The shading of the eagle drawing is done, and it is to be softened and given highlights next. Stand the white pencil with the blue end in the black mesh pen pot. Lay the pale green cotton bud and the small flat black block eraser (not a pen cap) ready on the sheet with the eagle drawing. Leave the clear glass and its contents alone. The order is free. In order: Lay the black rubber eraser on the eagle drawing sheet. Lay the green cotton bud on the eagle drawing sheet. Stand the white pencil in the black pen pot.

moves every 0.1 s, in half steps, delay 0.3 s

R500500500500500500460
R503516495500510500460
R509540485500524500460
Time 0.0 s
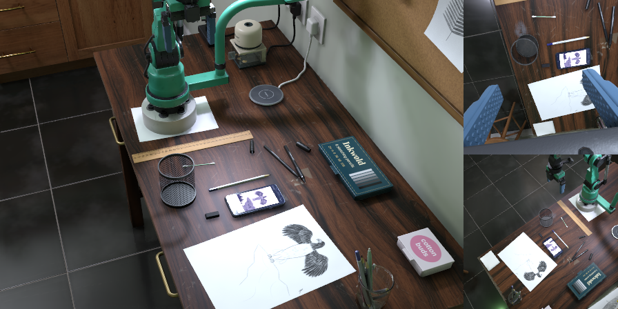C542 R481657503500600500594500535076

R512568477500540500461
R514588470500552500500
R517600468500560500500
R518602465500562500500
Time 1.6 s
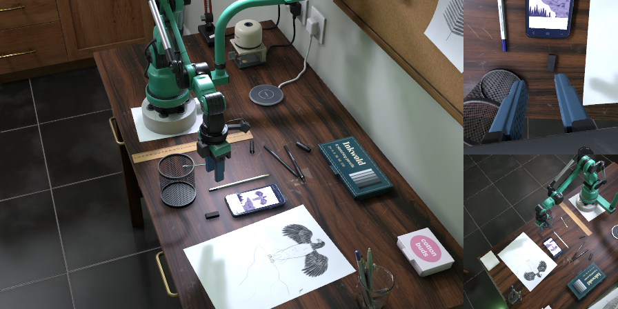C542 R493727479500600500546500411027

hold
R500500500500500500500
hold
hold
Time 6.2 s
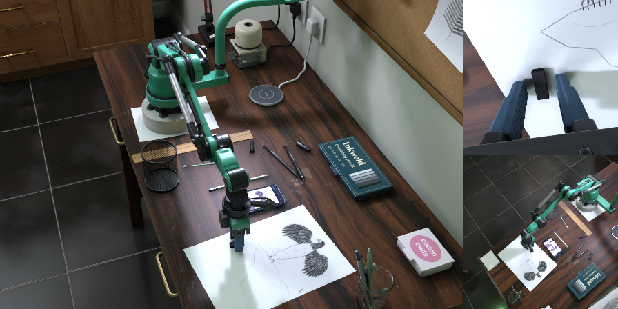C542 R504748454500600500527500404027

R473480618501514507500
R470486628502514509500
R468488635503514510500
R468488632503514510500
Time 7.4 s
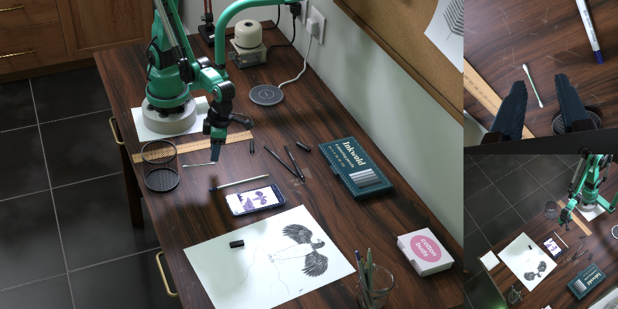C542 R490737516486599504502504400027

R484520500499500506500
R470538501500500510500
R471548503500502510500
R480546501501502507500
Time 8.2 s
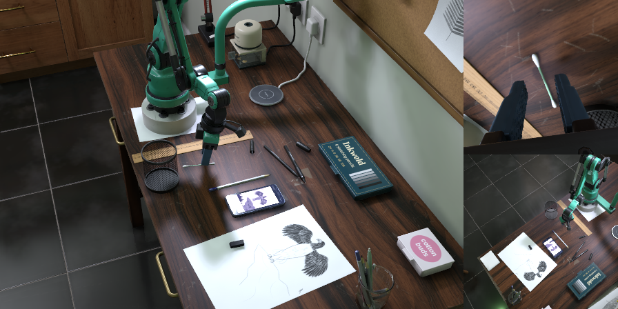C542 R484746517480598505501506400027

R500504500
R500502500
R500502500500500500473
hold
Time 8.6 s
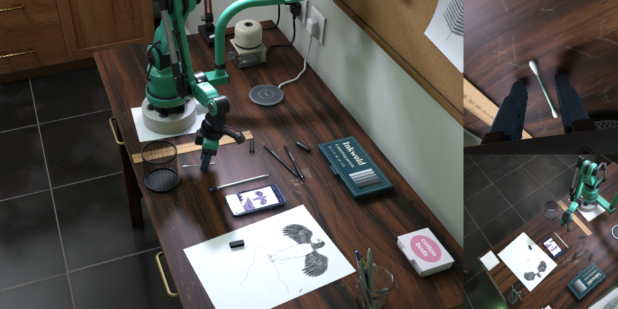C542 R484749517479598505501505400027

hold
hold
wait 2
R500490500
R500474500
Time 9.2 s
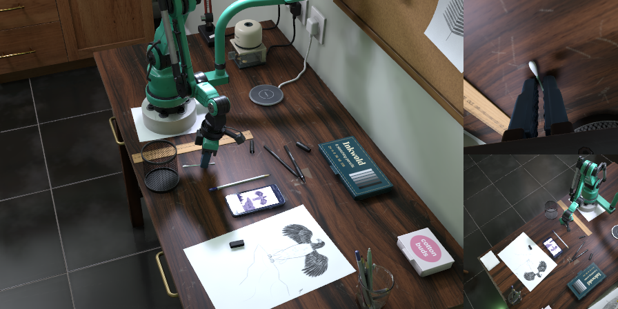C542 R484749517479598505501505400001

R500456500
R500444500
R498452501
R498476501
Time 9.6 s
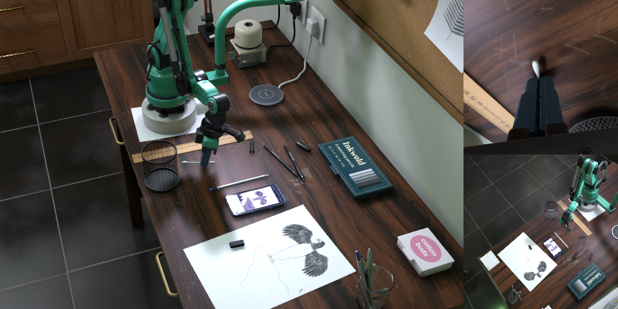C542 R484747517479598505501505400001

R500494500
hold
hold
R519498479500494500500
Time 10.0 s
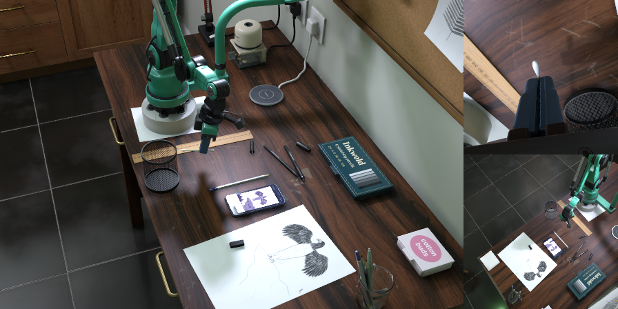C542 R484738518479598505501505400001

R540496454500488500500
R561494429500484500500
R574494416500480500500
R580498409500478500500
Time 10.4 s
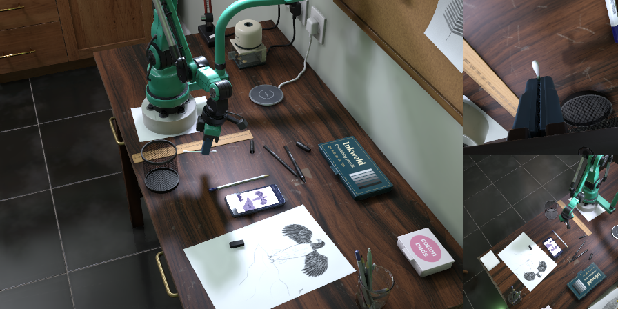C542 R488737513479598504505505400001

R582502407499478498500
R585504405499478498500
R585508402499478498500
R582516404499478498500
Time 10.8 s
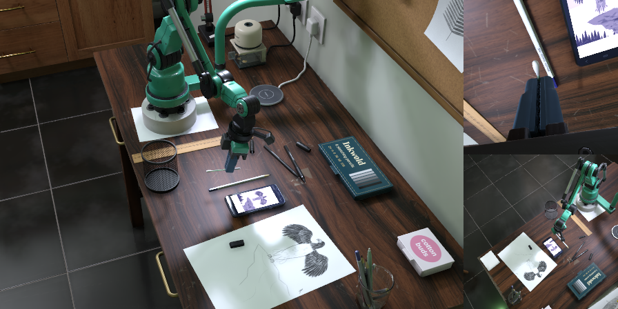C542 R504737495478598501519506402001

R577522411499478498500
R564536427500480500500
R545546450500484500500
R524544473499490498500
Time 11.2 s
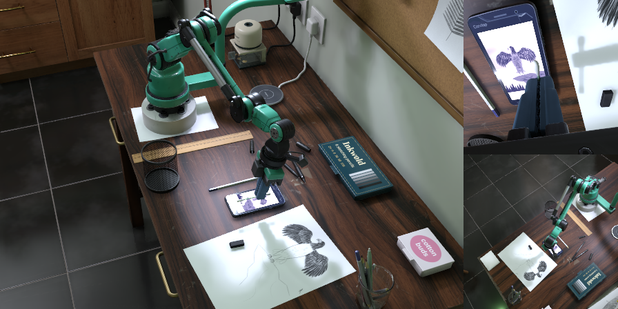C542 R521740475479598498535506406001

R510532490499496498526
R502516499
hold
R500500500
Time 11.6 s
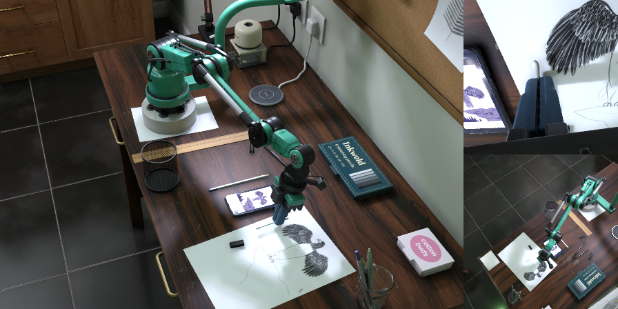C542 R527748468479598496542506409001

hold
hold
hold
hold
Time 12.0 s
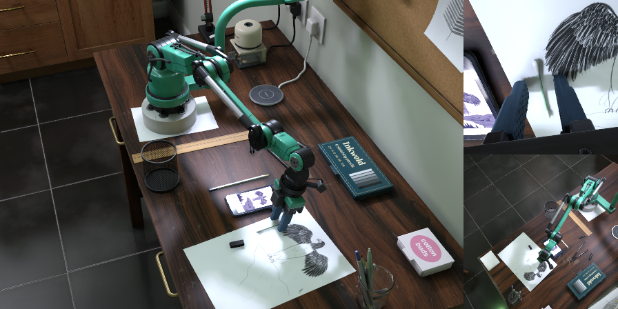C542 R527748468479598496542505409027

R500484500
R499470508498500501500
R496466539497502505500
R492468576493504511500
R487472601490504513500
R486478609490504513500
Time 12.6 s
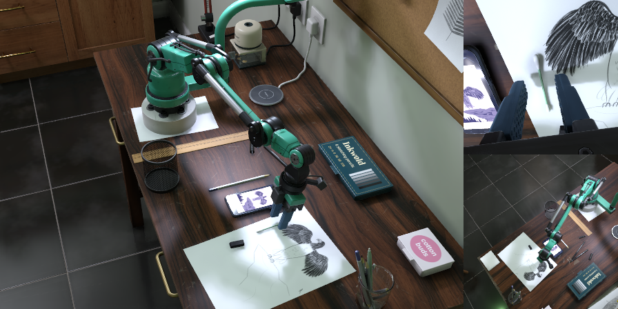C542 R527745470478598495541505409027

R487480611490506513500
R488482608491506515500
R488484590492504512500
R491488564495504509500
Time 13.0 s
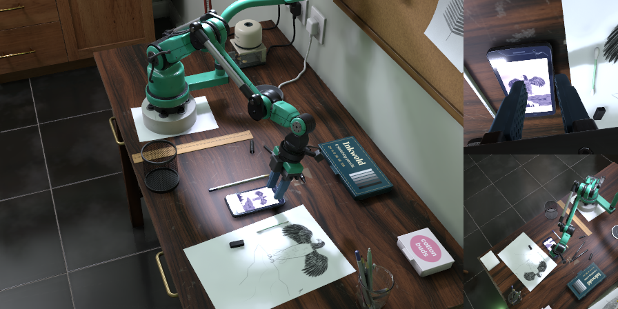C542 R525739490470595489539502408027

R496492537
R499498514
hold
R500500500
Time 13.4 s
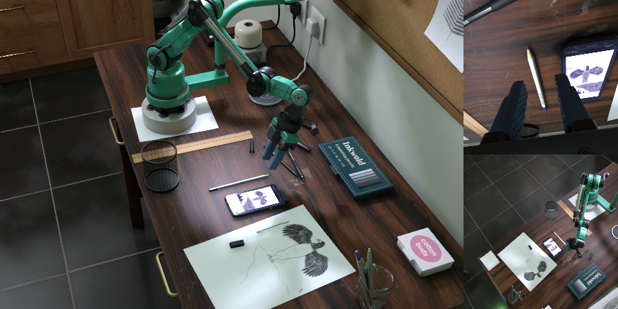C542 R522736507462592485536500407027

R499502498
R484516493
R469534487
R466546487
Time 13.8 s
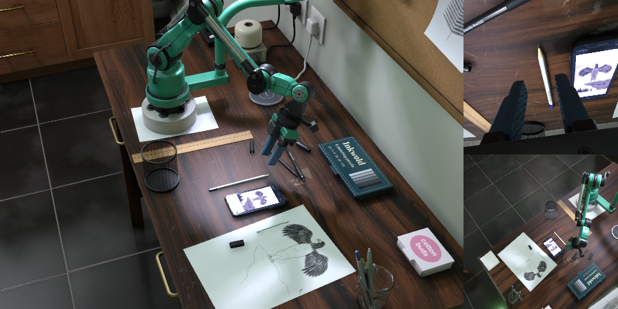C542 R522736508462591486536500407027

R476548489
R488538495
R496524498
R500514500
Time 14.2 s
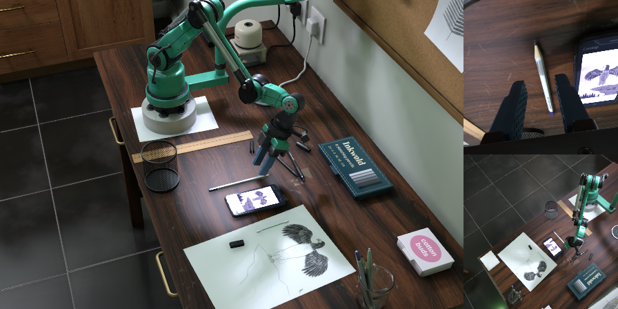C542 R516745505462591486535500407027

R500508500
hold
hold
R500500500500502500473
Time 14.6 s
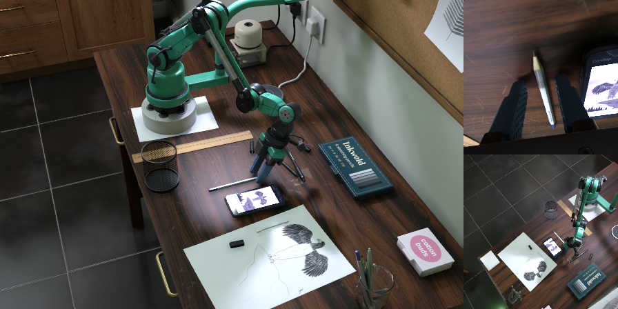C542 R516748505462591486536500407027

hold
hold
hold
hold
hold
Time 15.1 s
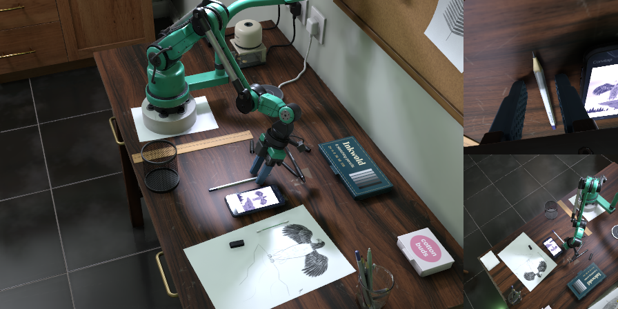C542 R516748505462591486535500406023

R500498500
R500484500
R500466500
R500450500
R500444500
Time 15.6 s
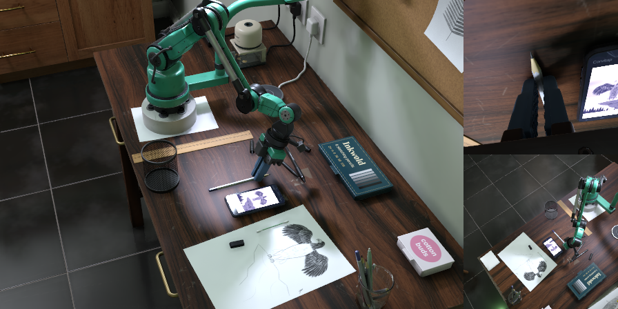C542 R516748505462591486535500406006

R500462500
hold
hold
hold
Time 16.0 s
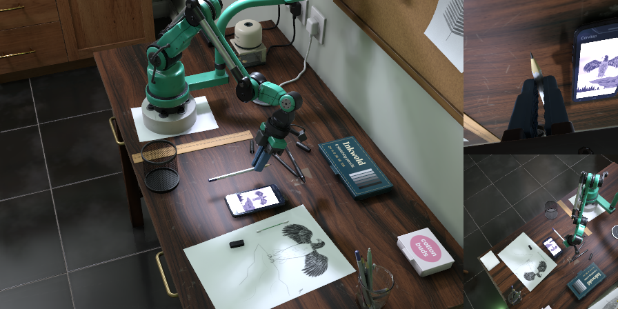C542 R516738505462592486535500406006

R493476501504502489500
R486448501507506477500
R477420501511510466500
R472402500514514457500
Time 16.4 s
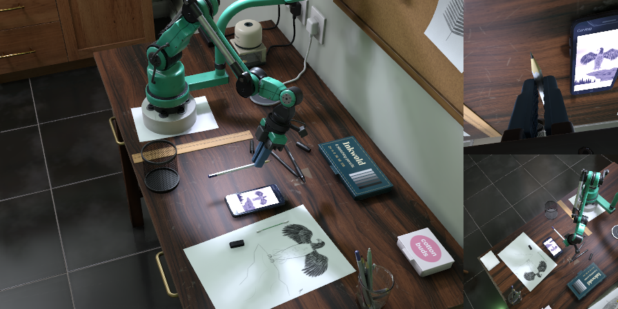C542 R516737505462591486535500406006

R463394499515514452500
R458394499514514450500
R449398498512514449500
R439402495511516447500
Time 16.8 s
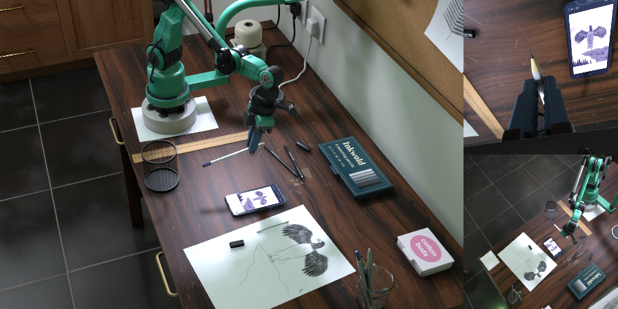C542 R511719505488599497527500404006

R427416495509514448500
R411432493507514448500
R403464492505514449500
R401492490505514452500
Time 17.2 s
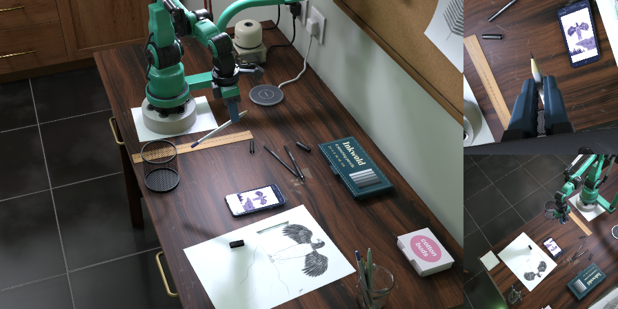C542 R499699505525597504517500401006

R418510492504510461500
R441518494503508472500
R468514495502504483500
hold
